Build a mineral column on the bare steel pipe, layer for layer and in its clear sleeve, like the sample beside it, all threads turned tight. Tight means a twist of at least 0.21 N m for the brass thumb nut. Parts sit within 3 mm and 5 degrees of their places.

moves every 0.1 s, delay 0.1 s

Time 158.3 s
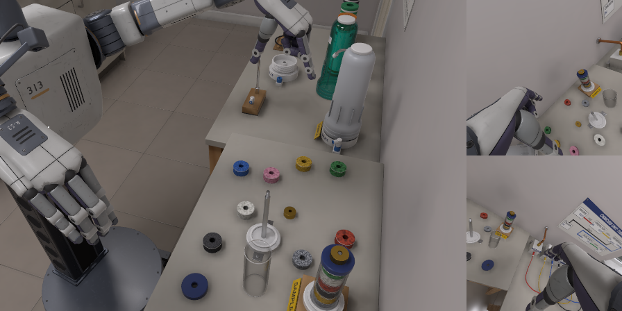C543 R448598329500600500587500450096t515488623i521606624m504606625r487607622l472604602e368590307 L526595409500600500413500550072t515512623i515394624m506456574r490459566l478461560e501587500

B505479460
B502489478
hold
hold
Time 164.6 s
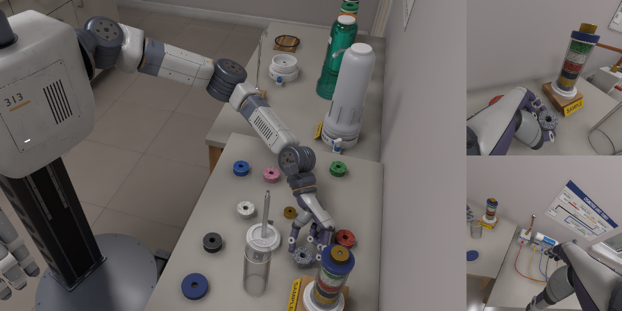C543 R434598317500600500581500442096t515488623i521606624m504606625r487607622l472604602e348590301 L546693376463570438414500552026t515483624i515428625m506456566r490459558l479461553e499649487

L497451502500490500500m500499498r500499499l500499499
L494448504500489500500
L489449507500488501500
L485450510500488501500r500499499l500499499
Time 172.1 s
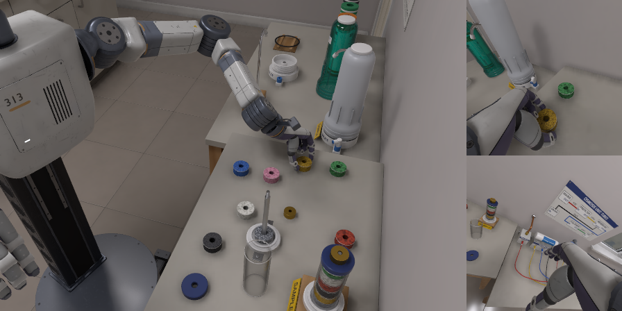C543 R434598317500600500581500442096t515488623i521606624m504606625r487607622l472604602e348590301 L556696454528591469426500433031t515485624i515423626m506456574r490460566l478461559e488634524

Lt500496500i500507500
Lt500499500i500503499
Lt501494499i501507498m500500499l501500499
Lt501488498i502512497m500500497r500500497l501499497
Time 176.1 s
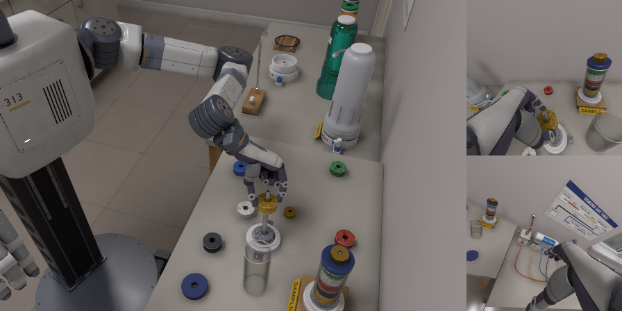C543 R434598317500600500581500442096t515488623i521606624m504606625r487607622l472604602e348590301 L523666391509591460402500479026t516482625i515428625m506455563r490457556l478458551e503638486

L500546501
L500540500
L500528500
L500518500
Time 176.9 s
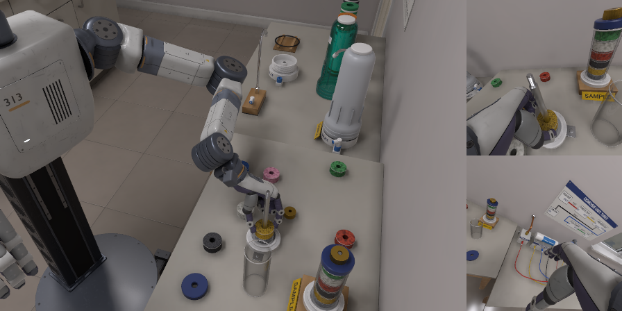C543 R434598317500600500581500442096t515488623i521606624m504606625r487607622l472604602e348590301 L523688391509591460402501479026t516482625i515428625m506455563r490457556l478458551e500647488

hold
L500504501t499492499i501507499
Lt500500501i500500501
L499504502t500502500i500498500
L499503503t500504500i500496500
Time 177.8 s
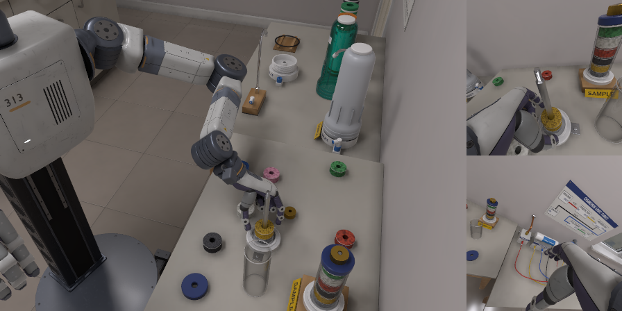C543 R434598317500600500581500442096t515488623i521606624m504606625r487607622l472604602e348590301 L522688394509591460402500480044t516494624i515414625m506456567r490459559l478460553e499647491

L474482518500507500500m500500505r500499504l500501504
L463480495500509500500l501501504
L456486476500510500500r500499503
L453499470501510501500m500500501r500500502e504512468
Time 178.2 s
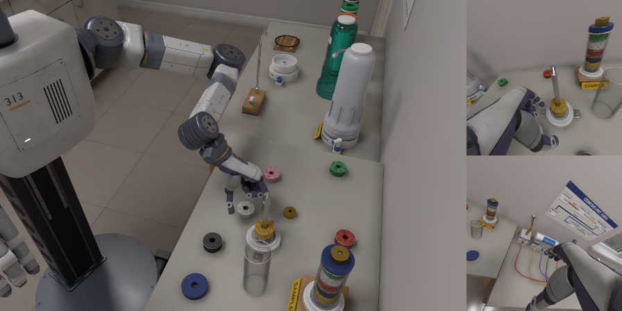C543 R434598317500600500581500442096t515488623i521606624m504606625r487607622l472604602e348590301 L511682399505591459401501490044t515494624i515413625m506457573r490459563l479461558e499643498

L455511471501509501500l500500501e502515467
L460516475500509500500r500501501e499515471
L474516484500506500500r500501501
L487514492500504500500
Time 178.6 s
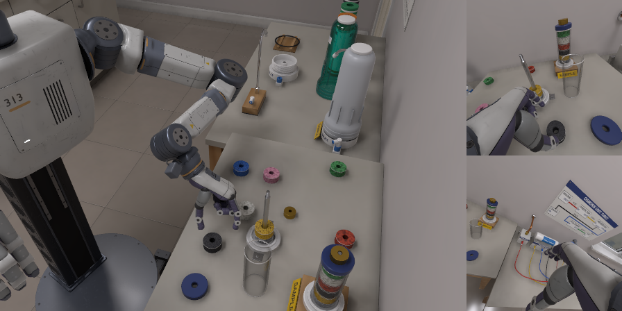C543 R434598317500600500581500442096t515488623i521606624m504606625r487607622l472604602e348590301 L494685388499591459400500502044t515494624i515413625m506457574r490459565l479461559e499649486

L497509498
L499505499r500500501
L500502500
hold
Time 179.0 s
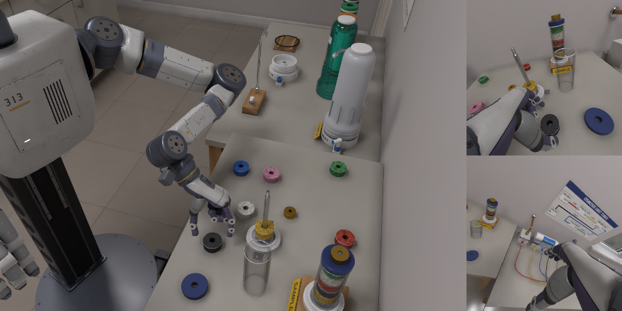C543 R434598317500600500581500442096t515488623i521606624m504606625r487607622l472604602e348590301 L492689387498591460400500504044t515494624i515413625m506457574r490460566l479461559e498651484

hold
hold
L499505500t500496500i500505500
L498511499
L498516499t500496500i500505500
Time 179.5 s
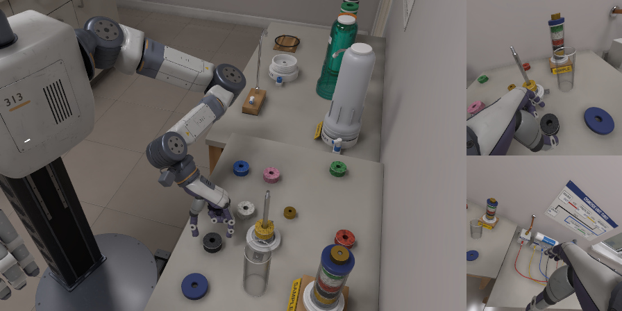C543 R434598317500600500581500442096t515488623i521606624m504606625r487607622l472604602e348590301 L492690387498591460400500504041t515492624i515416625m506457574r490460566l479461559e498652485

L500517499t500496500i500505500
L501514500i500505500
L500510500t500497500i500505500
L500505500t500497500i500505500
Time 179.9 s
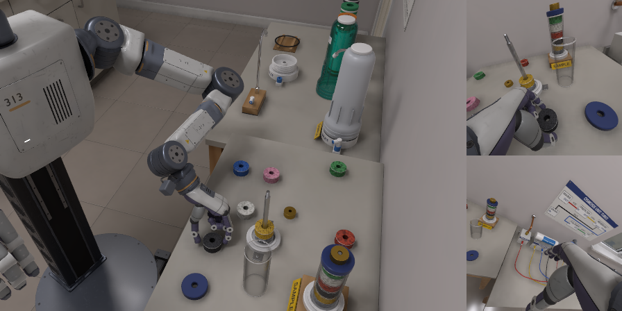C543 R434598317500600500581500442096t515488623i521606624m504606625r487607622l472604602e348590301 L492696387498592460400500504033t515488624i515422625m506457574r490460566l479461560e497654485

Lt500496500i500505500
Lt500496500i500505500
Lt500496500i500505500
Lt500499500i500502500
Lt500494499i501506499m500500499r500500499l500500499
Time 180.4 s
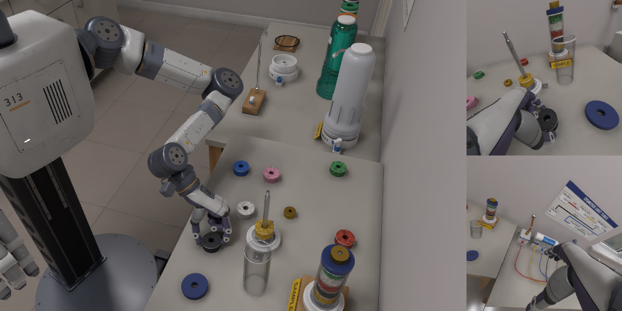C543 R434598317500600500581500442096t515488623i521606624m504606625r487607622l472604602e348590301 L492697386498591460400500504027t515484625i515427626m506457574r490460566l479461560e496655485

Lt500488498i501511497m500500497r500500497l501500497
Lt501485498i502514497
Lm500500497r500500497l501499497
Lt501484497i502514497m500500497r500500497l501499497
Li501515497m500500497
L500497500m500500497r500500497l500500498
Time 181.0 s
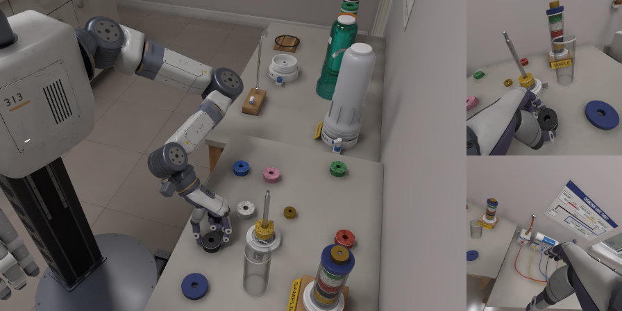C543 R434598317500600500581500442096t515488623i521606624m504606625r487607622l472604602e348590301 L492697387498591460400500504025t515483624i516428625m506457570r490460562l479460556e496655485

L500491500
L500480500t501486498m500500497r500500497l500500498e506490498
L500468500e509485496
L501456500m500500497r499499498l500499498
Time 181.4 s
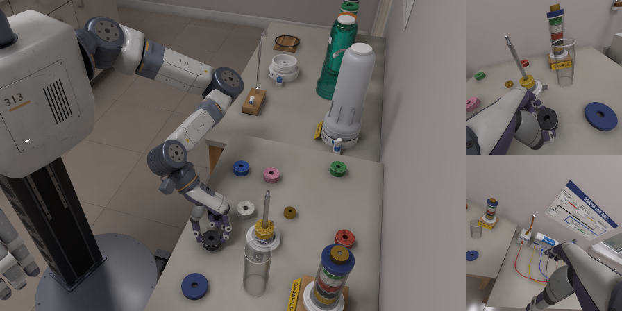C543 R434598317500600500581500442096t515488623i521606624m504606625r487607622l472604602e348590301 L492694387498591460400500504025t515482624i515428625m506457567r491460559l479460553e497654485

L503449500
L509447501
L518449502m500499499r500499499l500499499e511473502
L525451504e510471506
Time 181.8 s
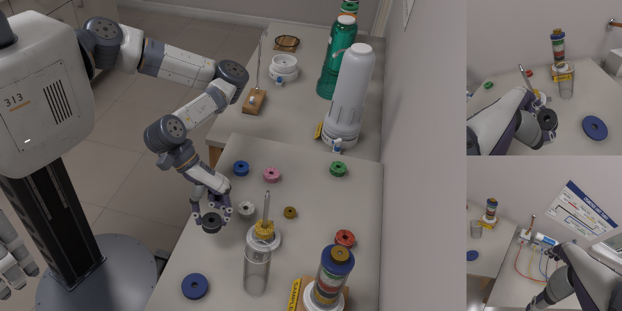C543 R434598317500600500581500442096t515488623i521606624m504606625r487607622l472604602e348590301 L493675387498591459400500504025t515483624i515429625m506457564r490459557l479459552e501646483

L529453505e508472509
L532455505m500499499r500499499e506476509
L537460505e504478510
L540471505e502484512
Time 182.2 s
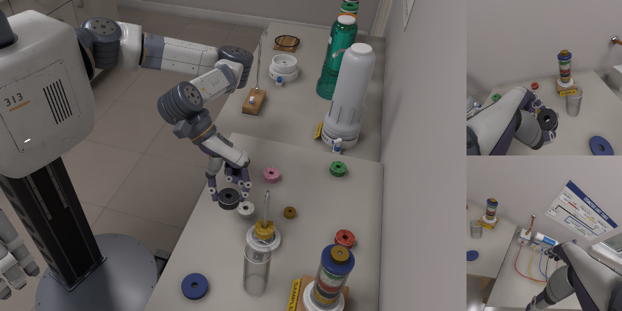C543 R434598317500600500581500442096t515488623i521606624m504606625r487607622l472604602e348590301 L504656388498591460400500504026t515483624i515429625m506455563r490458556l478459551e504635485

L543486506e500489515
L537498506
L526503505
L514502502
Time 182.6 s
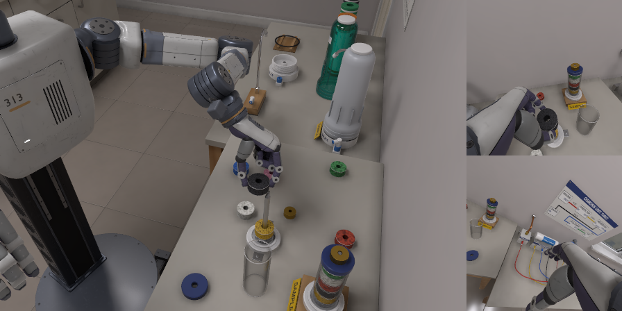C543 R434598317500600500581500442096t515488623i521606624m504606625r487607622l472604602e348590301 L520649390498592460400500504026t515483624i515429625m506455562r490458556l478459551e505630490

L506502500
L502501500
hold
hold
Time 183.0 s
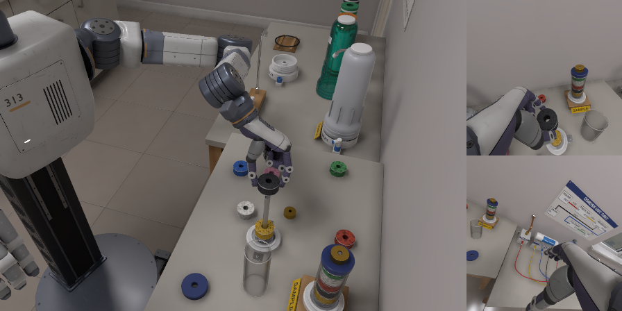C543 R434598317500600500581500442096t515488623i521606624m504606625r487607622l472604602e348590301 L523650391498591460400500504026t515483624i515429625m506455562r490458556l478459551e504631491

L500505500
L500510500
L500518500
L501525500
L501533500
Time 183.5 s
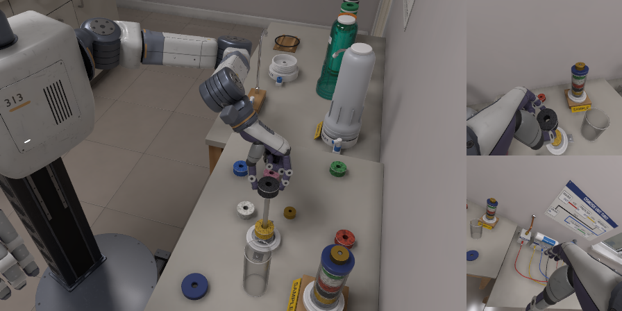C543 R434598317500600500581500442096t515488623i521606624m504606625r487607622l472604602e348590301 L523653391498591460400500504026t515483624i515429625m506455562r490458556l478459551e504632492

L500538500
L500543500
L500545500e494515506
L500541500
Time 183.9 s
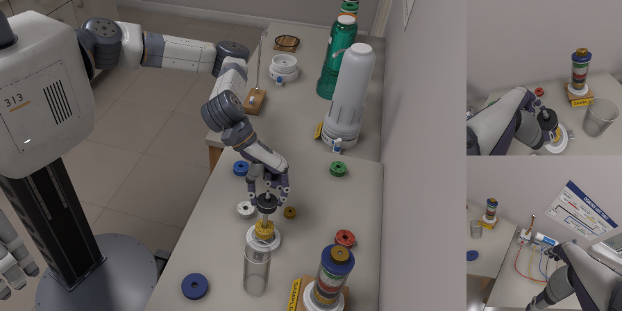C543 R434598317500600500581500442096t515488623i521606624m504606625r487607622l472604602e348590301 L524667391498592460400500504026t516483624i515429625m506455562r490458556l478459551e502638494

L500533501
L500523500
L500515500
L500507500
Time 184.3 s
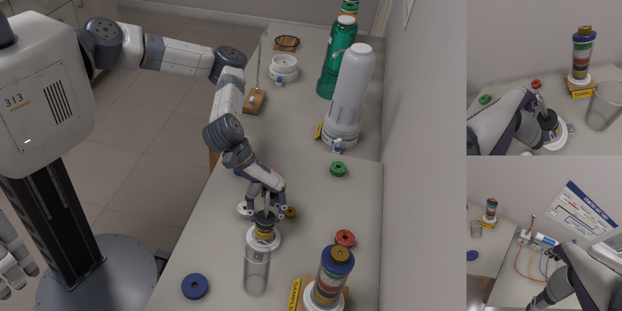C543 R434598317500600500581500442096t515488623i521606624m504606625r487607622l472604602e348590301 L524680391498591460400500504026t516483624i515429625m506455562r490458556l478459551e500643495

Lt499485497r500499500
hold
hold
L500499501t500492499i501507499
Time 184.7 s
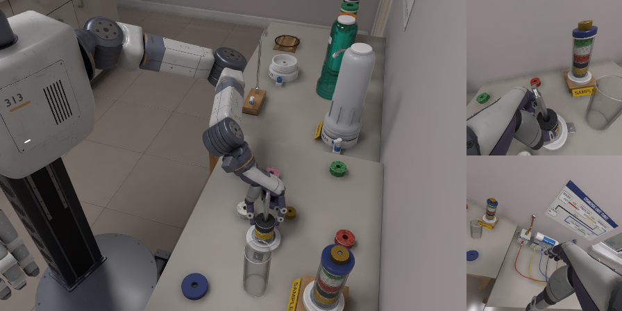C543 R434598317500600500581500442096t515488623i521606624m504606625r487607622l472604602e348590301 L524683391498591460400500504026t515483624i515429625m506455562r490457556l478459551e499644495

Lt501500500i500501500r500501500
L500499502t501502500i500498500
L500500503t500504500i500496500
L500499506t500509500i500488500m500501503r500501502l500501501
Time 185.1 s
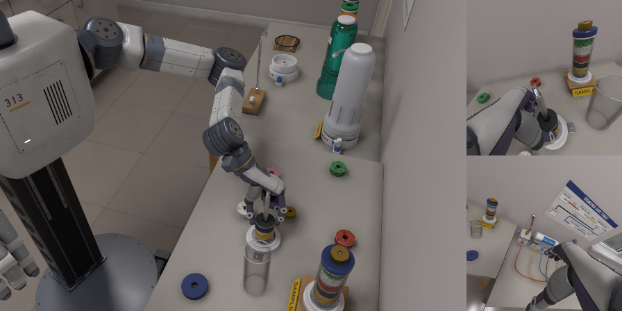C543 R434598317500600500581500442096t515488623i521606624m504606625r487607622l472604602e348590301 L524683391498591460400500504029t516485624i515427626m506455562r490458556l478459551e499644495

L500499511t499511500i500486500m500501506r500501504l500502505
L503497523t500506500i500490500l500501504
L508494532m500500506r500501506l500501503
L521487524t500499500m500500506l501501504
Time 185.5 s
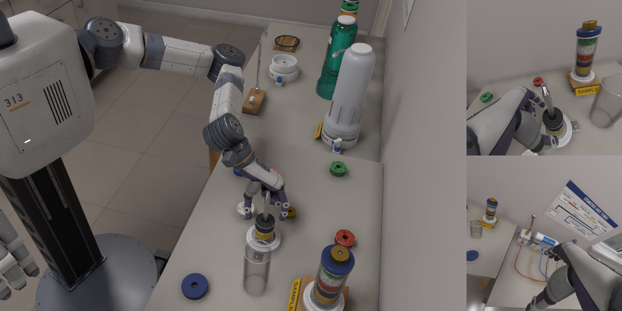C543 R434598317500600500581500442096t515488623i521606624m504606625r487607622l472604602e348590301 L524683394499591460400500504043t515494624i515415626m506456566r490459559l478460554e498643500

L535482509r500501505l501501504e502486506
L546487493m500500503r500500502l501500504e507492489
L551498485r500500502l500500502e509497480
L552507483
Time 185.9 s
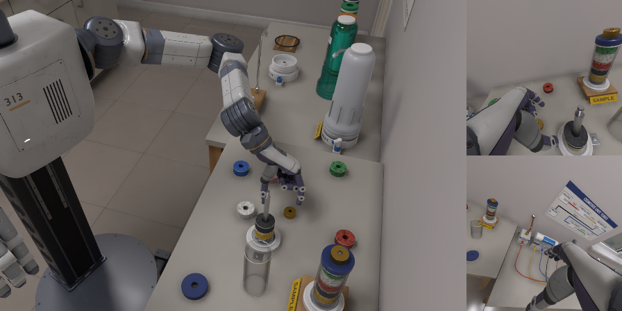C543 R434598317500600500581500442096t515488623i521606624m504606625r487607622l472604602e348590301 L536677401498591459400500504044t515494624i515413626m506456573r490460565l479461559e499638504

L552509484
L551511484
L550512484
L545516485
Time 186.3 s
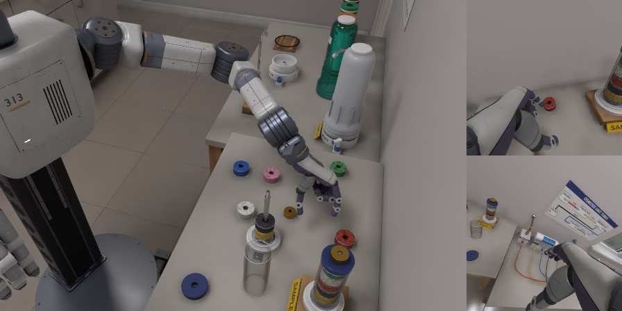C543 R434598317500600500581500442096t515488623i521606624m504606625r487607622l472604602e348590301 L554679395498592460400500505044t515494624i515413626m506456574r490460566l479461560e502639493

L538519487
L523519492e502503479
L511514496
L503508499
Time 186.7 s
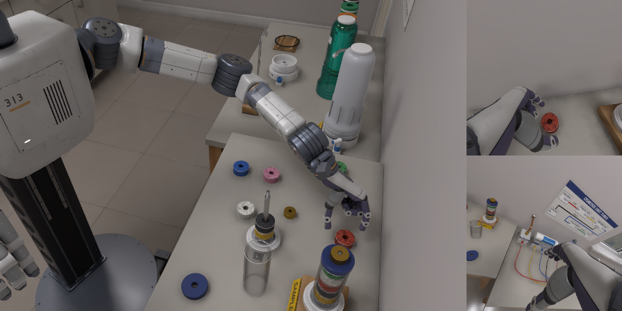C543 R434598317500600500581500442096t515488623i521606624m504606625r487607622l472604602e348590301 L571687389498591460400499505044t515494624i515413626m506456574r490460566l479461560e503641481

L501504499
L500502500
hold
hold
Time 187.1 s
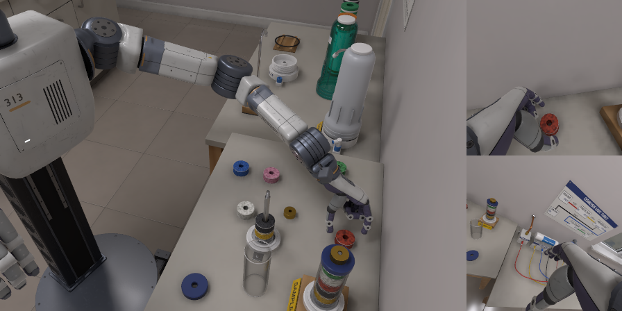C543 R434598317500600500581500442096t515488623i521606624m504606625r487607622l472604602e348590301 L572689389498591460400500504044t515494624i515413626m506456574r490460566l479461560e503641480

hold
L500503500t500496500i500503500
L500505499
L500507499t500496500i500503500
L500508500t500496500i500504500
